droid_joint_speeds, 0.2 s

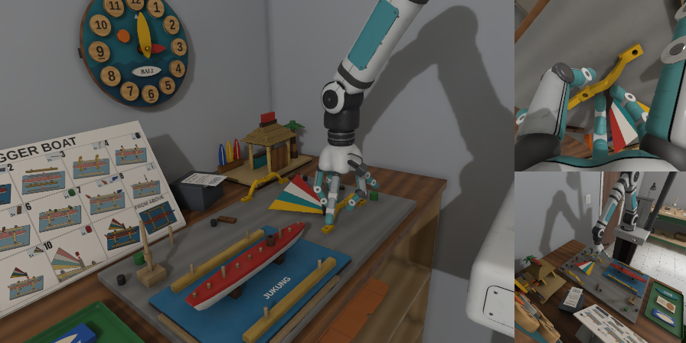R joints 11 21 123 0 36 -11, 485 -86 65, 0 0 -100, 100 0 0, 30, tips 0 -23 147, 113 -37 129, 13 18 147, -14 19 146, -112 -37 130. Torso joints 661. Base. Camera 119 589 432, 64 -69 -35, -75 -66 -6

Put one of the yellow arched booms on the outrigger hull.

[0.00, 0.00, 0.00, 0.00, 0.00, 0.00, 0.87, 0.000, 0.022, 0.000, 0.000, 0.000, 0.000, -0.016, -0.020, 0.000, 0.012, -0.016, 0.000, 0.000, 0.000, 0.000, 0.000, 0.000, 0.000, 0.00]
